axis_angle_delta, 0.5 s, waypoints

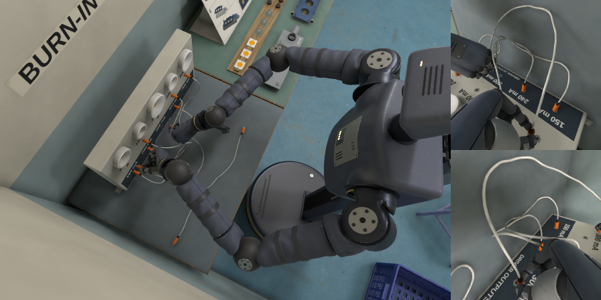R 670 -34 81, 71 -40 -58, 26 92 -31, 0, tips 14 37 125, 17 58 126, 7 45 63, -10 43 56, -22 42 51. L 706 167 168, 84 25 -48, 10 80 59, 0, tips 15 -36 125, 16 -57 127, 7 -45 63, -10 -43 56, -22 -41 51. Base. Camera 429 367 1105, 2 -34 -94, -97 -24 6

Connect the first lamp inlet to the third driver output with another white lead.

right position: 1.4 0.7 -0.1; rotation: 0.01 0.14 0.99 3.5; thumb: 0.1 0.8 -0.3; index: 0.0 -0.8 -0.3; middle: 0.0 -0.1 0.2; ring: 0.0 -0.1 0.2; little: 0.0 -0.1 0.2
left position: 1.7 -0.5 -0.1; rotation: 0.36 0.20 -0.91 4.4; thumb: 0.1 -0.9 -0.2; index: 0.1 0.9 -0.2; middle: 0.0 0.0 0.1; ring: 0.0 0.0 0.0; little: 0.0 0.0 0.0
base: 0.0 0.0 0.0
